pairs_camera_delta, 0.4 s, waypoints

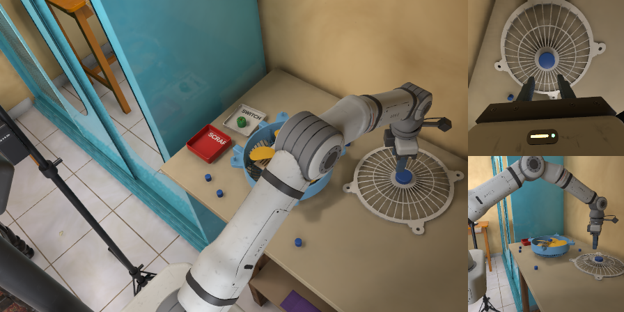R 438 10 1171, 16 60 79, -5 80 -60, 46. Camera 1095, -16 -61 -78

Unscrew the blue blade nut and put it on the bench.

position x=-118 y=-28 z=+7 rotation rx=+3.9 ry=+14.6 rz=+19.1 grip=-4
